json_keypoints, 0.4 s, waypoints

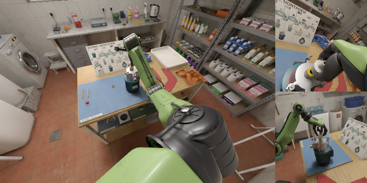R 597 -383 306, 4 -3 -100, 73 -69 5, 33, tips 15 22 125, 24 70 125, 7 70 125, -10 43 56. Base. Head -38 52. Camera 110 -46 712, 48 -38 -79, -62 -79 0
{"arm": {"points": [592.3, -379.2, 425.5, 577.9, -364.7, 304.3, 616.5, -401.1, 307.0], "thumb": [15.1, 21.7, 124.6], "index": [24.2, 69.9, 125.4], "middle": [6.5, 70.0, 125.2], "ring": [-10.1, 43.1, 56.0]}, "base": [0.0, 0.0, 0.000], "head": [-0.666, 0.906]}

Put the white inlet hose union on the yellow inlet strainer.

{"arm": {"points": [592.0, -374.0, 426.4, 578.0, -360.5, 306.5, 606.0, -387.3, 306.4], "thumb": [17.1, 33.7, 122.6], "index": [23.6, 64.6, 124.3], "middle": [6.4, 64.3, 123.4], "ring": [-10.1, 42.7, 56.0]}, "base": [-0.1, 0.0, 0.000]}
